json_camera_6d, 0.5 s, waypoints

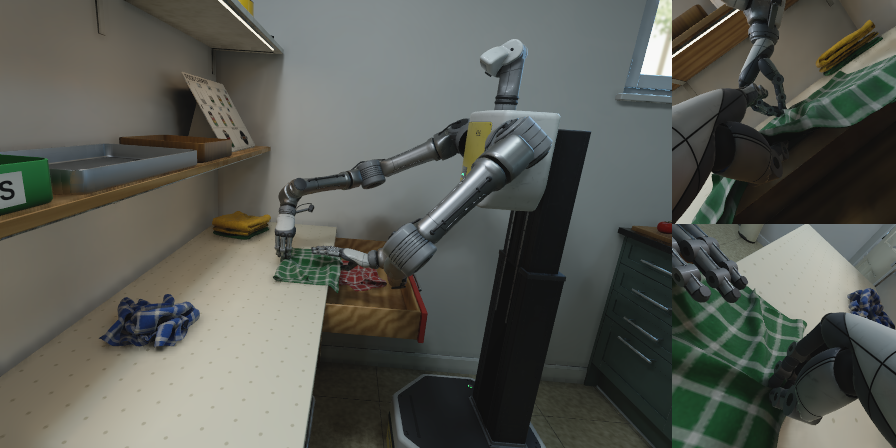R -181 113 1367, -9 97 23, -4 23 -97, 0, tips 18 45 133, 25 59 135, 6 57 135, -11 53 132. L -5 177 1338, -62 70 35, 74 67 -4, 71, tips 24 -73 119, 29 -155 105, 5 -165 110, -19 -157 105. Base. Camera 1313, 7 -96 -26
{"right": {"position": [-0.181, 0.113, 1.367], "rotation": [0.995, 0.094, -0.019, -0.040, 0.229, -0.973], "gripper": 0.000, "thumb": [0.018, 0.045, 0.133], "index": [0.025, 0.059, 0.135], "middle": [0.006, 0.057, 0.135], "ring": [-0.011, 0.053, 0.132]}, "left": {"position": [-0.005, 0.177, 1.338], "rotation": [0.266, -0.238, 0.934, 0.739, 0.672, -0.039], "gripper": 0.071, "thumb": [0.024, -0.073, 0.119], "index": [0.029, -0.155, 0.105], "middle": [0.005, -0.165, 0.110], "ring": [-0.019, -0.157, 0.105]}, "base": [0.000, 0.000, 0.000]}

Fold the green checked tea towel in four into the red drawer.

{"right": {"position": [-0.181, 0.113, 1.367], "rotation": [0.995, 0.094, -0.019, -0.040, 0.229, -0.973], "gripper": 0.000, "thumb": [0.018, 0.051, 0.130], "index": [0.024, 0.053, 0.133], "middle": [0.006, 0.055, 0.134], "ring": [-0.011, 0.053, 0.132]}, "left": {"position": [-0.012, 0.161, 1.335], "rotation": [0.266, -0.237, 0.935, 0.745, 0.665, -0.044], "gripper": 0.071, "thumb": [0.024, -0.073, 0.118], "index": [0.029, -0.155, 0.105], "middle": [0.005, -0.165, 0.110], "ring": [-0.019, -0.156, 0.105]}, "base": [0.000, 0.000, 0.000]}
